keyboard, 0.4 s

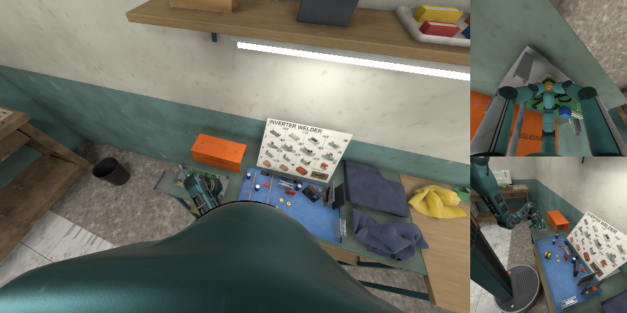R -124 811 309, -14 95 29, -99 -16 6, 9, tips 0 -17 152, 15 8 152, -4 2 146. Base. Camera 852, 0 84 54, 100 0 0

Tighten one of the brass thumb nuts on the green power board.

> f1 z16 thumb 0 -14 6 index 17 9 9 middle -20 12 9
